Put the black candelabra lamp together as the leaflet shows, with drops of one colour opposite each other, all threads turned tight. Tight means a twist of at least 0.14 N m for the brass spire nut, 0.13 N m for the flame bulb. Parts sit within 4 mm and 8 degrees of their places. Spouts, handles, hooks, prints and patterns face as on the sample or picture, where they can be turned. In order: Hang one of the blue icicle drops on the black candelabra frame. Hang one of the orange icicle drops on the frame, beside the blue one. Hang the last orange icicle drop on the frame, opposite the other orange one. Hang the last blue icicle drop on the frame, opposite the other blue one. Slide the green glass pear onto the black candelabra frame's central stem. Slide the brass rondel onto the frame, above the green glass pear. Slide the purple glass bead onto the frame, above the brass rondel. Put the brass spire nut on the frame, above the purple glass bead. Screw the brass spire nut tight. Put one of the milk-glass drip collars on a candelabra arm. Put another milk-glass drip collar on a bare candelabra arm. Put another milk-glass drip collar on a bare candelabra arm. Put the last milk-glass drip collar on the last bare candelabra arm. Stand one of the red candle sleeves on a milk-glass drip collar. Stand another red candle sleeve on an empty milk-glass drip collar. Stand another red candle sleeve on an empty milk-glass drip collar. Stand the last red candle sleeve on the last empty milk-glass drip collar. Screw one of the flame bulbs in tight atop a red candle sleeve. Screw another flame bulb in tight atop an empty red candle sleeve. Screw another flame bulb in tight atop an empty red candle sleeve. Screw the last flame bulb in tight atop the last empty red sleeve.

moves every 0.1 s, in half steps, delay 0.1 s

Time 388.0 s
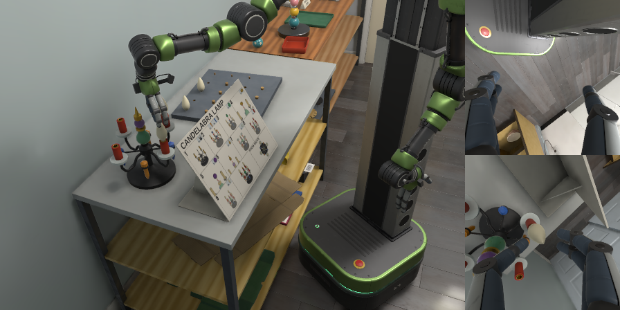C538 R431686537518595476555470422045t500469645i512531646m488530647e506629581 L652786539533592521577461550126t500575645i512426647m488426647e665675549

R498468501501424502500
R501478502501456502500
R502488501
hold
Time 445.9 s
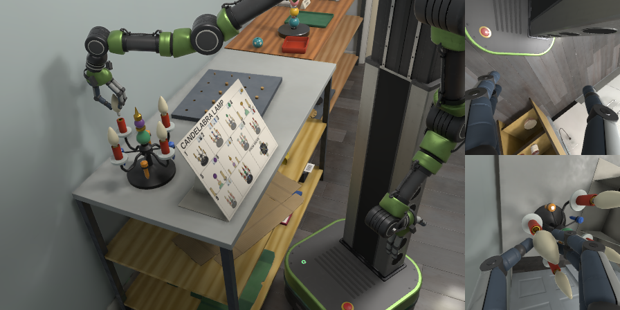C538 R387692571527596495594473481026t500479645i512522646m488522647e475633572 L629786488533592521577461550126t500575645i512426647m488426647e643675498

R502512499501500502500
R502516499
R502516499
R502516499
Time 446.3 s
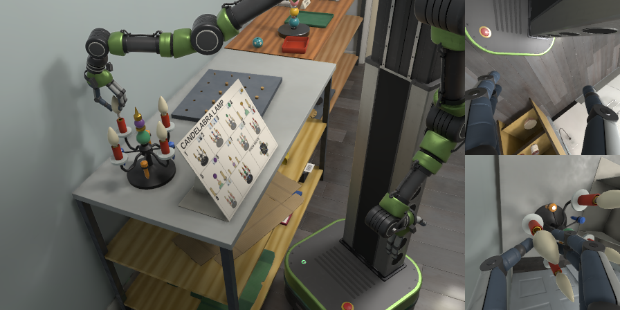C538 R387693571527596496595473481026t500479645i512522646m488522647e475634572 L629786488533592521577461550126t500575645i512426647m488426647e643675498

R504514501
R504514501
R504512499
R502508499
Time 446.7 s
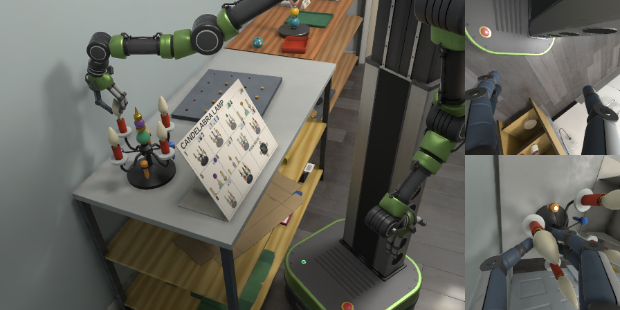C538 R387696571526596496595473481026t500479645i512522646m488522647e475634572 L629786488533592521577461550126t500575645i512426647m488426647e643675498

hold
Rt500512497i500487496m500488496
hold
hold
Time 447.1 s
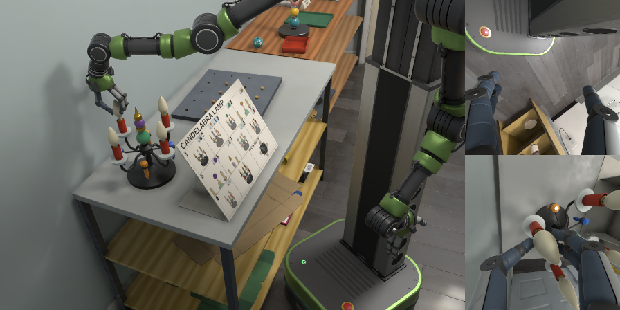C538 R387697571526596496595473481026t500479645i512522646m488522646e475633572 L629786488533592521577461550126t500575645i512426647m488426647e643675498

R502502499500522500500
R502504501500546500500t500513496m500487496
R505504503500584500500
R505504505500614500500
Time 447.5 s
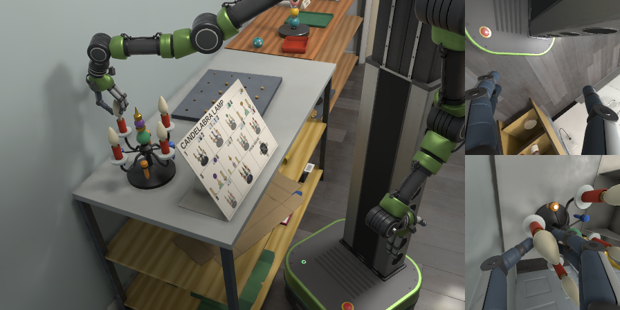C538 R387697571526596493592473472026t500479645i512522646m488522646e475632572 L629786488533592521577461550126t500575645i512426647m488426647e643675498

R507504504500636500500
R507504504500646500500
R509504502502648499500
R509504502502648499500
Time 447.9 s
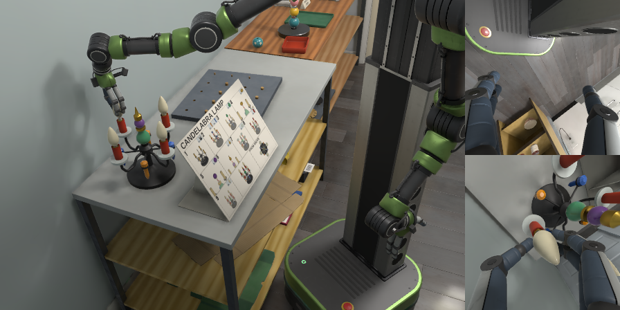C538 R387697572515596477553473420026t500479645i512522646m488522646e474631572 L629786488533592521577461550126t500575645i512426647m488426647e643675498

R508504500501648498500
R508504498499648498500
R507504496499648498500
R507504496499648498500
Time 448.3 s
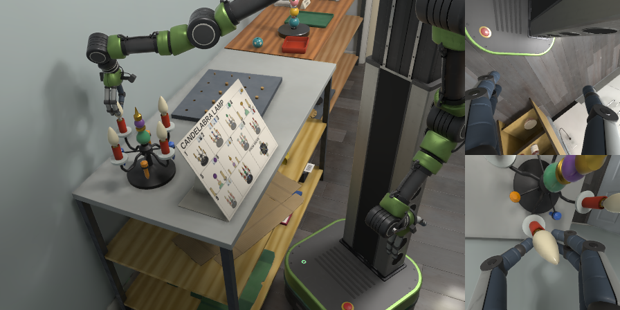C538 R388697572496596473485472405026t500479645i512522646m488521646e473628572 L629786488533592521577461550126t500575645i512426647m488426647e643675498

R507504494499648498500
R505504495499648498500
R504504493499648498500
R502504493499648498500
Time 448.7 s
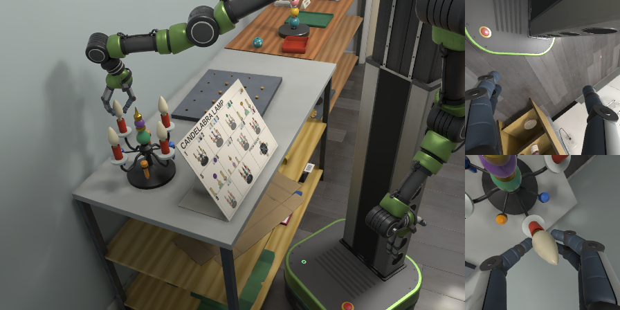C538 R388697572477596484419472448026t500478645i512521646m488521646e472627572 L630786488533592521577461550126t500575645i512426647m488426647e643675498

R502504493498648499500
R500504492498648501500
R498504492498648501500
R496504493498650501500
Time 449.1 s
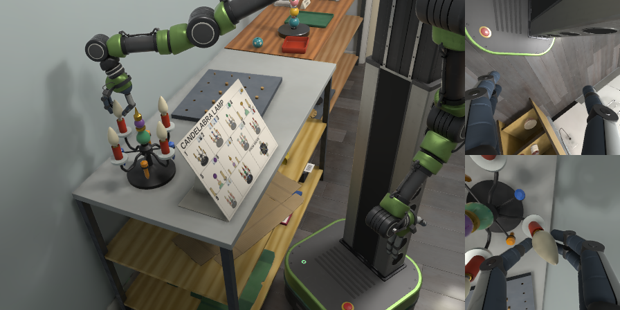C538 R388697571473596506407473526026t500478645i512521646m488520646e473628573 L630786488533592521577461550126t500575645i512426647m488426647e643675498

R496504495498650501500
R495504495498648501500
R495504497498648501500
R493504498499648502500
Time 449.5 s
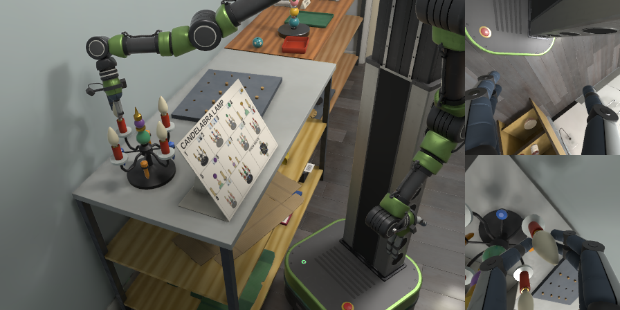C538 R388697570490596526467472590026t500478645i512521646m488521646e474631573 L629786488533592521577461550126t500575645i512426647m488426647e643675498

R494504500499648502500
R494504502499648502500
R495504504499648502500
R495504504499644502500
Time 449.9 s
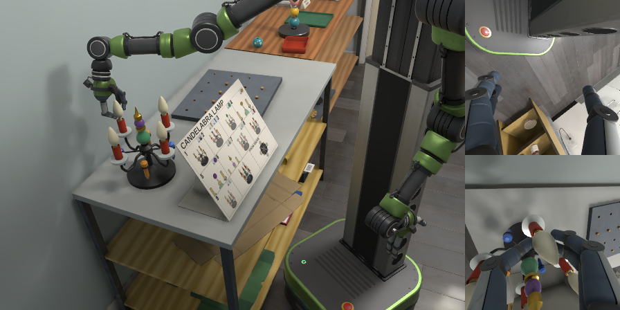C538 R388698570510596526537473589026t500478645i512521646m488521646e475633572 L629786488533592521577461550126t500575645i512426647m488426647e643675498

R497504503501622502500
R499504502501594502500
R501502502501558502500
hold
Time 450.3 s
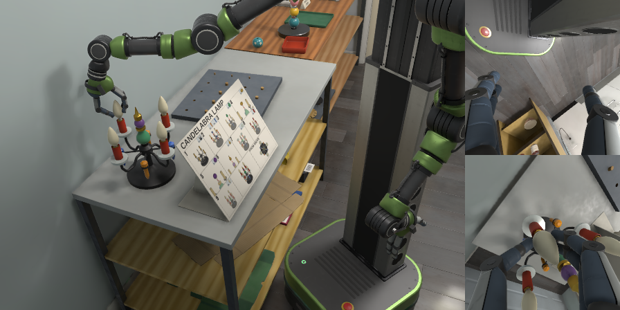C538 R387698571525596510590473533026t500478645i512522646m488521646e475633572 L629786488533592521577461550126t500575645i512426647m488426647e643675498

hold
hold
hold
R502498499
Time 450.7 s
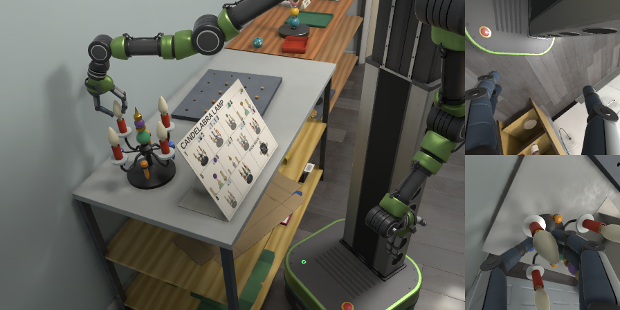C538 R387698571525596507594474522026t500478645i512522646m488521646e476634572 L629786488533592521577461550126t500575645i512426647m488426647e643675498

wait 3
R502500499500498500500t500512497i500489497m500490497
R502502499500494500500t500505499i500495499m500496499
R501504498500474500500t500499500i500501500m500501500
R503504497500448500500t500498500i500502500m500502500
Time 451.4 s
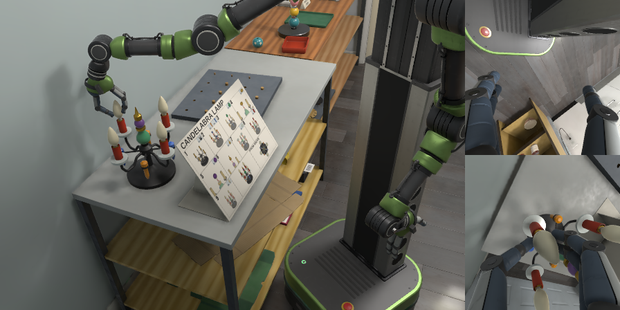C538 R387698571525596507594474524027t500478645i512523646m488522647e476634572 L629786488533592521577461550126t500575645i512426647m488426647e643675498

R505502496500414500500t500497500i500502500m500502500
R507502496500384500500t500496500i500503500m500503500
R507500496500364500500t500494500i500504500m500505500
R507498496498356501500i500503500
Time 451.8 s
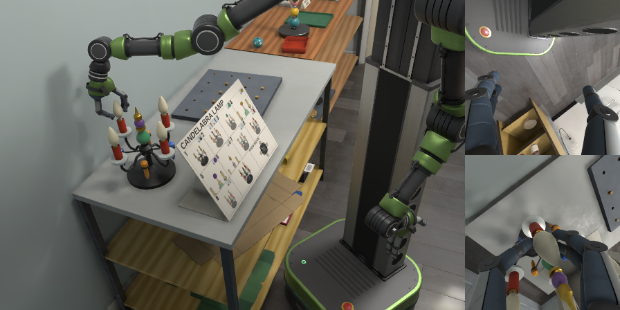C538 R387698571519596519571473565034t500475645i512526647m488525647e476634572 L629786488533592521577461550126t500575645i512426647m488426647e643675498

R510496497498354501500
R510496497498354501500m500501500
R510496497498354501500
R508496500498354501500
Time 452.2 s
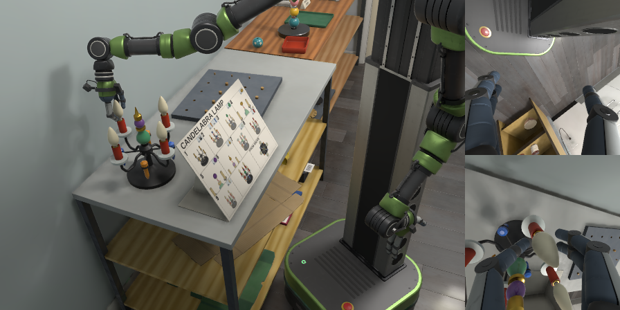C538 R388698571498596527499473596041t500471645i512528647m488529647e475633573 L629786488533592521577461550126t500575645i512426647m488426647e643675498

R509496502500354500500
R507496502500354500500
R509496502499356498500
R507496502499356498500
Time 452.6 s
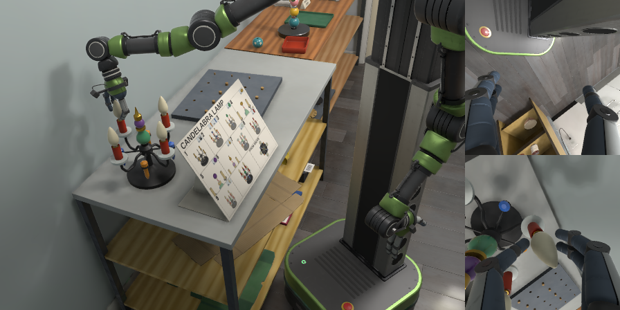C538 R388698571480596519435473571041t500471645i512528647m488529647e474630573 L629786488533592521577461550126t500575645i512426647m488426647e643675498

R507496502501354498500
R505496505502354499500
R503496503502354499500
R503496503502354499500
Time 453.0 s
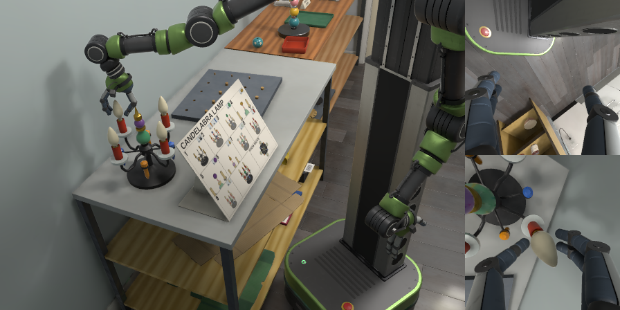C538 R388698571473596496404473489041t500471645i512528647m488529647e472627572 L629786488533592521577461550126t500575645i512426647m488426647e643675498

R503496503502354499500
R501496504502354499500
R501496504502354499500
R499496502502354499500
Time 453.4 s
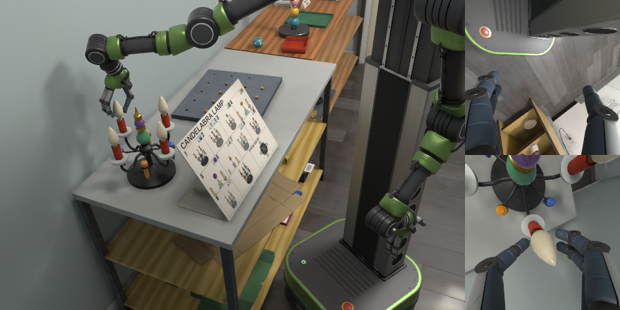C538 R387698572484596478444473422041t500471645i512528647m488529647e472628572 L629786488533592521577461550126t500575645i512426647m488426647e643675498

R499498502502354501500
R498498501502354501500
R499498498502354501500
R499496498502354501500
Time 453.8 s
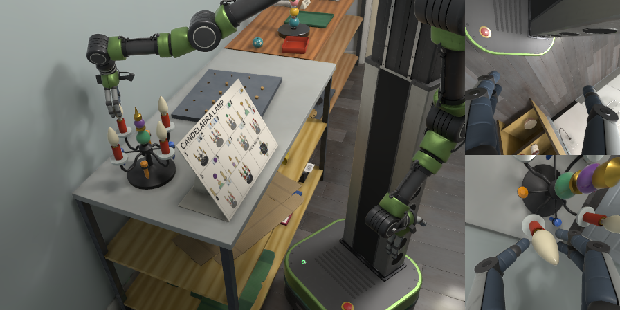C538 R387698572506596474521473406041t500471645i512528647m488529647e474630571 L629786488533592521577461550126t500575645i512426647m488426647e643675498

R499496496502354501500
R499496496501360504500
R499496498501380504500
R499498498501408502500
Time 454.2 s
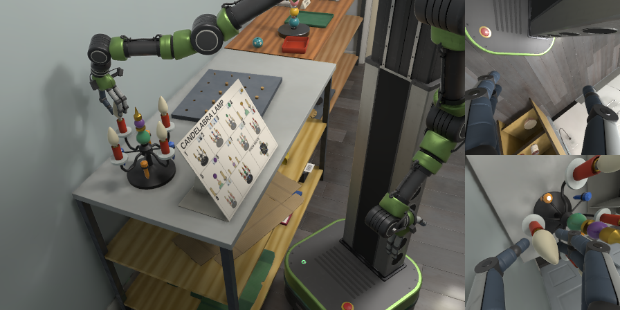C538 R387698571523596487584474452041t500471645i512528647m488529647e475633571 L629786488533592521577461550126t500575645i512426647m488426647e643675498

R502498499501444502500
hold
hold
hold
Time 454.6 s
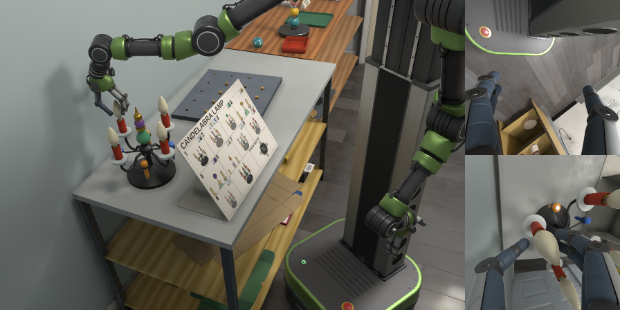C538 R387698571525597495595475481041t500471645i512528647m488529647e476635572 L629786488533592521577461550126t500575645i512426647m488426647e643675498

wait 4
R504496499
hold
hold
hold
Rt500505500i500495500m500495500
R504498499499502498500
R504498501499520498500i500495500m500495500
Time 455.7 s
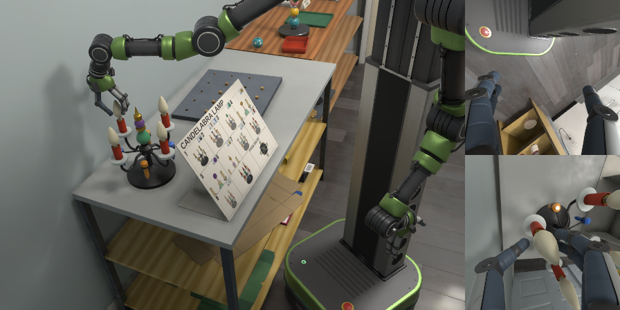C538 R387698571525597495595475481041t500471645i512528647m488529647e476635572 L629786488533592521577461550126t500575645i512426647m488426647e643675498

R505496503500544500500t500505500i500495500m500495500
R505496505500582500500t500505500i500495500m500495500
R507498504500614500500i500501500m500498500
R507498504502636499500t500503499i500498499m500498499
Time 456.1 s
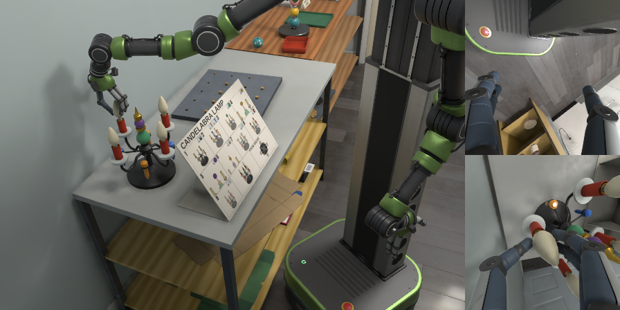C538 R387698571524596489588474461029t500477646i512522647m488523647e476635572 L629786488533592521577461550126t500575645i512426647m488426647e643675498

R507498502502644499500t500509497i500493498m500494498
R509498502502646499500t500514494i500488496m500489496
R509498502502646499500t500515494
R510496499502646499500t500515495i500489497m500489497
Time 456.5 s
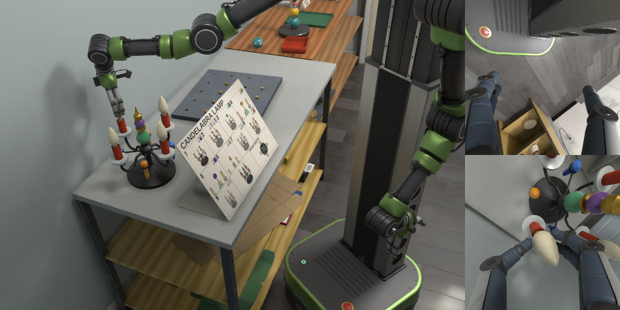C538 R388698572510596475534473410027t500478645i512521646m488521646e475632571 L629786488533592521577461550126t500575645i512426647m488426647e643675498

R510496497502648499500
R510496497502648499500
R509496495502646499500
R509496493500646500500
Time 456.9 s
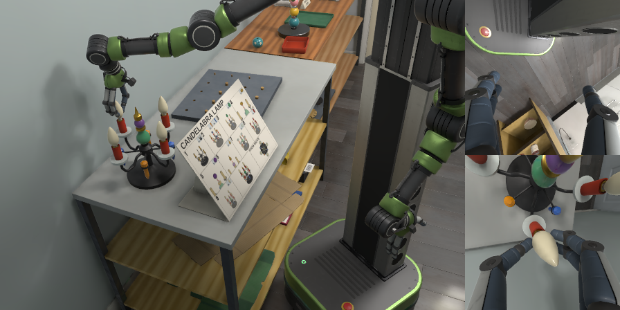C538 R388698572488596477455474414026t500478645i512521646m488521646e473629571 L629786488533592521577461550126t500575645i512426647m488426647e643675498

R507496494500646500500
R506496492499648498500
R504496493498648499500
R504496493498648499500
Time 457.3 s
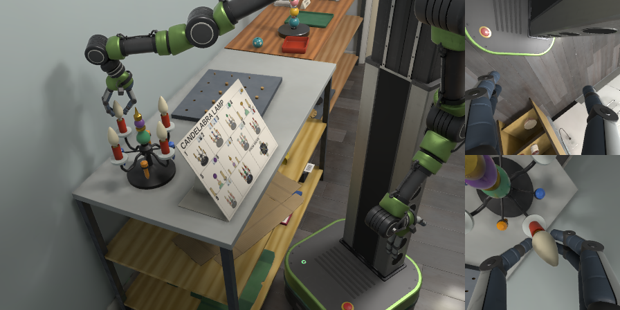C538 R388698571474597494407474476026t500478645i512521646m488521646e472627572 L629786488533592521577461550126t500575645i512426647m488426647e643675498

R502496493498646501500
R500496492498646501500
R500496492498646501500
R498496494498648501500
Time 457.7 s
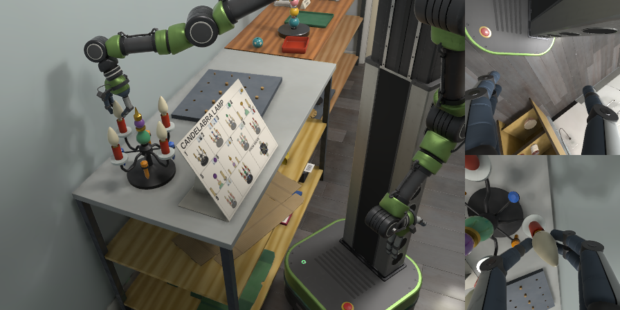C538 R388698571478596515420474554026t500478645i512521646m488521646e472627572 L629786488533592521577461550126t500575645i512426647m488426647e643675498

R496496495498648501500
R497496497498648501500
R497496497498648501500
R496496499500646500500
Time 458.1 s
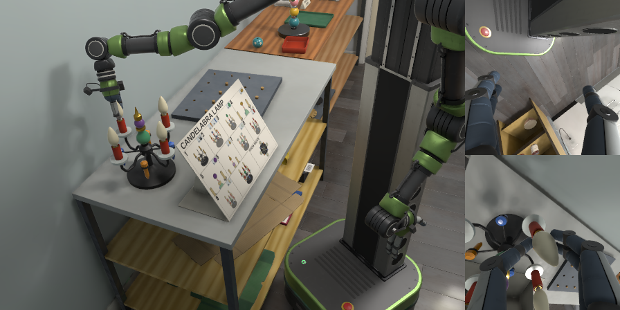C538 R388698570494596526477474594026t500478645i512521646m488521646e473630573 L629786488533592521577461550126t500575645i512426647m488426647e643675498

R496496501501646502500
R499496502501646502500
R499496502501642502500
R499496502499620502500
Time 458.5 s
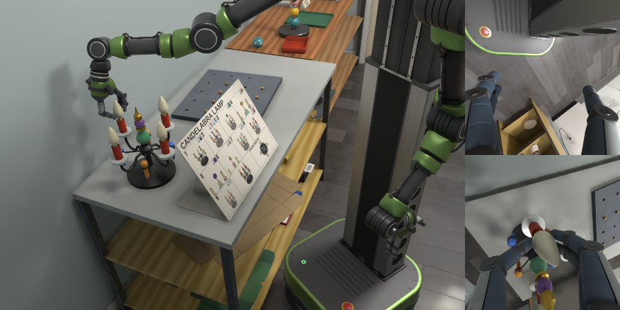C538 R387698571518596520563473573026t500478645i512521646m488521646e475633573 L629786488533592521577461550126t500575645i512426647m488426647e643675498

R501496502499592502500
R502496499501556502500
R502496499
hold
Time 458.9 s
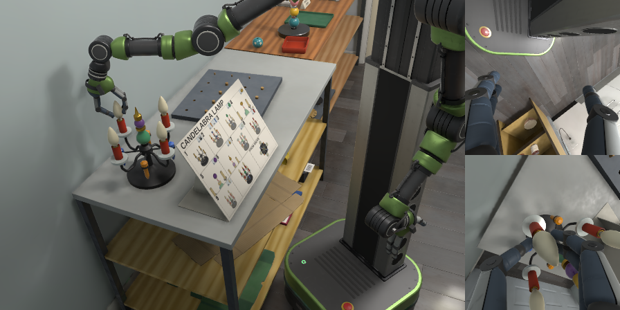C538 R387698571525597507592474529026t500478645i512521646m488521646e476635572 L629786488533592521577461550126t500575645i512426647m488426647e643675498

hold
hold
Rt500511496i500492497m500491497
R504496499500494500500t500504499i500497499m500497499
R503496497500474500500t500499500i500501500m500501500
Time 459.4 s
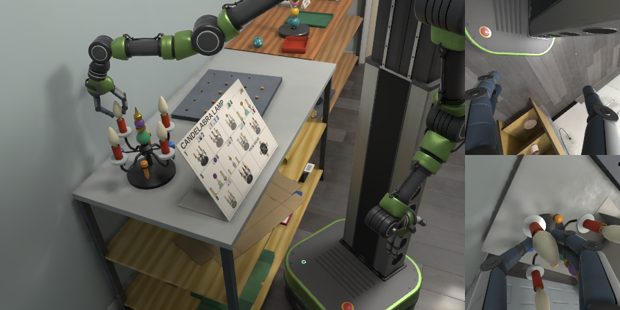C538 R387698571526596506594474522026t500478645i512521647m488521646e476634572 L629786488533592521577461550126t500575645i512426647m488426647e643675498

R503496497500448500500t500498500i500502500m500502500
R505496496500414500500t500497500i500503500m500503500
R507496496498384501500t500496500i500504500m500504500
R509498493498366501500t500495500i500505500m500505500
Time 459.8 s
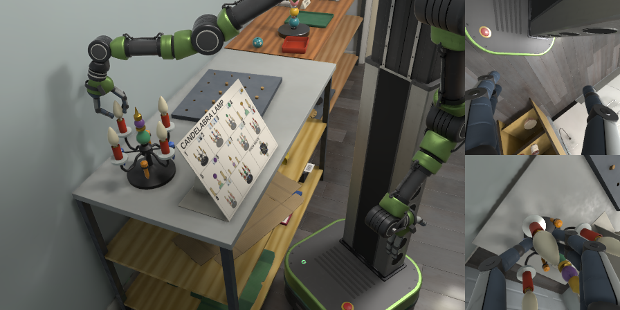C538 R387698571524596512585473544031t500476645i512524647m488524647e476634572 L629786488533592521577461550126t500575645i512426647m488426647e643675498

R509498493498358501500
R509498495498354501500i500502500
R508496498498354501500
R508496498498354501500t500499500
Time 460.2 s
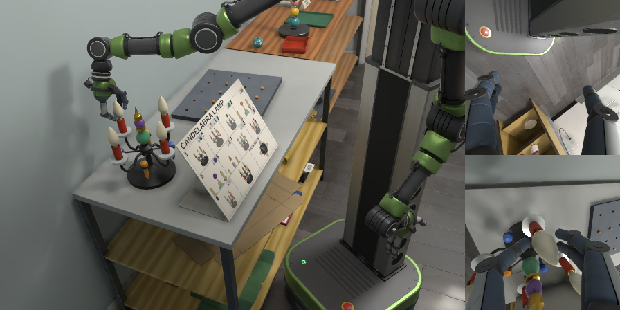C538 R388698570508596526529473592040t500471645i512528647m488528647e475632573 L629786488533592521577461550126t500575645i512426647m488426647e643675498

R508496500498354501500
R511498501498354499500
R511496501499354498500
R509496502499354498500
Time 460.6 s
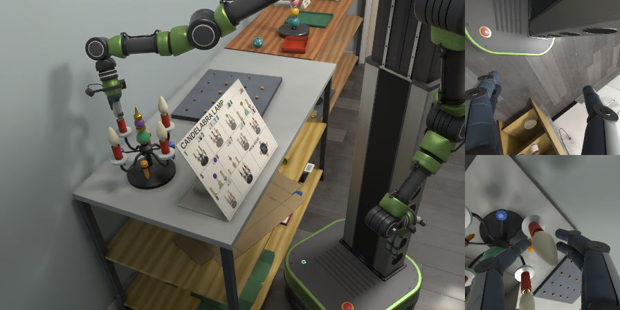C538 R388698571486596523451474583041t500471645i512528647m488529647e473629573 L629786488533592521577461550126t500575645i512426647m488426647e643675498

R509496502500354500500
R507496504499354498500
R505496505499354498500
R504496505499354498500
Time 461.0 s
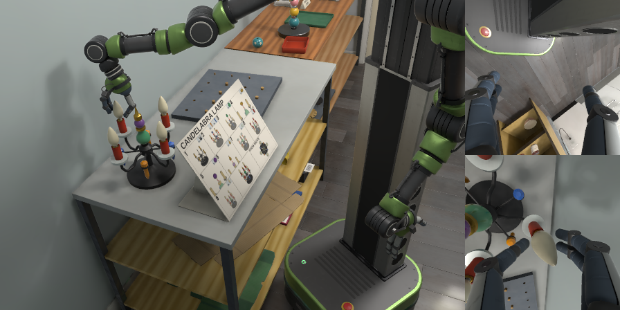C538 R388698571474596505405473518041t500470645i512528647m488529647e472627572 L629786488533592521577461550126t500575645i512426647m488426647e643675498

R503496503499354498500
R503496503500354500500
R503496503500354500500
R501498504502354499500
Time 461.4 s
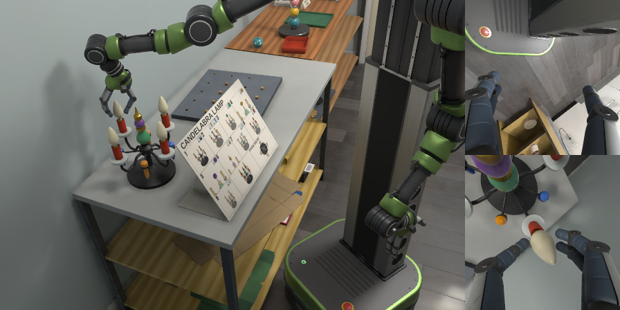C538 R388698571479596484423474442041t500470645i512528647m488529647e472626572 L629786488533592521577461550126t500575645i512426647m488426647e643675498

R499496502502354499500
R499498502502354499500
R500498500501354502500
R498496499501354502500
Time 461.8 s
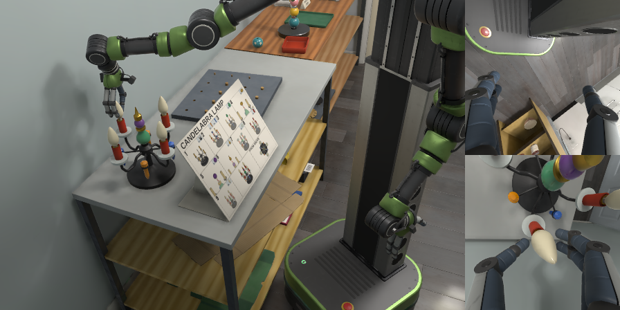C538 R388698572495596474481473405041t500470645i512528647m488529647e473629571 L629786488533592521577461550126t500575645i512426647m488426647e643675498

R498496499501354502500
R499496498501356502500
R499496496501360502500
R499498498501380502500
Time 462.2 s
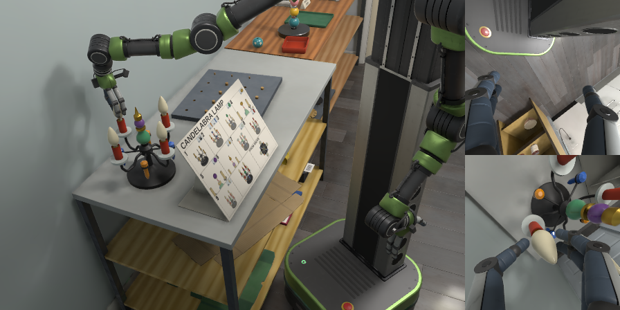C538 R387698571519596480566473430041t500470645i512528647m488529647e475633571 L629786488533592521577461550126t500575645i512426647m488426647e643675498

R499498498501408502500
R502498499501444502500
hold
hold
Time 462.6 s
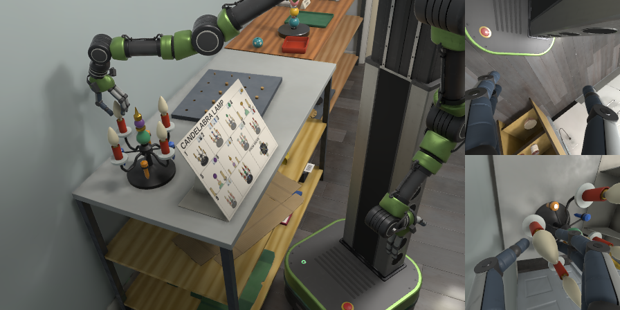C538 R387698571526596493593474475041t500470645i512528647m488529647e476634572 L629786488533592521577461550126t500575645i512426647m488426647e643675498

hold
hold
R502498499t500503500i500495500m500496500
R502496499500504500500t500504500m500495500
R502496499500520500500t500504500i500495500m500495500
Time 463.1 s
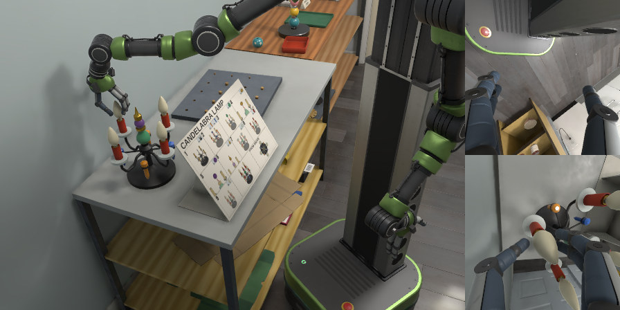C538 R387698571526597495595474481040t500471645i512528647m488528647e476635572 L629786488533592521577461550126t500575645i512426647m488426647e643675498

R502496501500546500500t500504500i500495500m500495500
R505498503500582500500t500504501i500499500m500495500
R507498502500614500500t500504501m500499500
R507498504500634500500t500501500i500498499m500499499
